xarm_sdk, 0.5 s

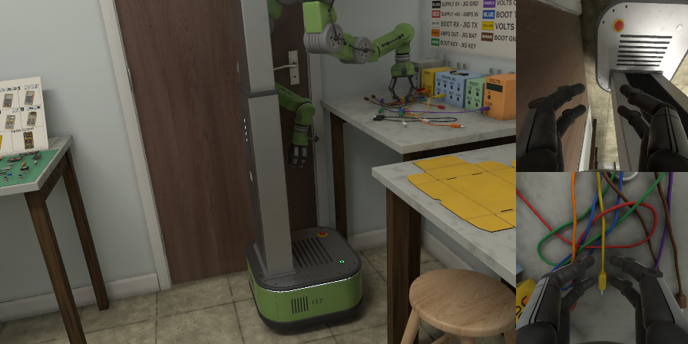R 501 46 865, 0 0 -100, -93 37 0, 20, tips 19 -17 146, 18 18 147, -18 19 147, -18 -19 147. L 56 192 600, -25 0 -97, 0 -100 0, 50, tips 18 33 146, 18 -33 146, -18 -33 146, -18 33 146. Base. Camera -407 -1714 1305, 14 93 -35, 98 -19 -10
right.set_servo_cartesian([500.7, 46.1, 865.3, -179.9, 0.1, -111.5])
right.set_gripper_position(132)
right.move_thumb(19.1, -17.4, 146.1)
right.move_index(18.4, 18.1, 146.6)
right.move_middle(-18.4, 18.9, 146.7)
right.move_ring(-18.4, -18.9, 146.8)
left.set_servo_cartesian([55.8, 192.0, 599.8, -180.0, 14.4, 0.1])
left.set_gripper_position(337)
left.move_thumb(18.4, 33.1, 146.4)
left.move_index(18.4, -32.9, 146.4)
left.move_middle(-18.4, -32.9, 146.4)
left.move_ring(-18.4, 32.9, 146.4)
base.move(0.0, 0.0, 0.0)

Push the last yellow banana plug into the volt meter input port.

right.set_servo_cartesian([500.3, 45.9, 863.0, -180.1, 0.2, -111.4])
right.set_gripper_position(95)
right.move_thumb(18.0, -13.7, 147.2)
right.move_index(18.4, 13.3, 146.6)
right.move_middle(-18.4, 13.9, 146.7)
right.move_ring(-18.4, -13.8, 146.8)
left.set_servo_cartesian([56.0, 192.1, 599.8, -180.0, 14.4, 0.1])
left.set_gripper_position(339)
left.move_thumb(18.4, 32.9, 146.3)
left.move_index(18.4, -32.6, 147.0)
left.move_middle(-18.4, -32.6, 147.0)
left.move_ring(-18.4, 32.6, 147.0)
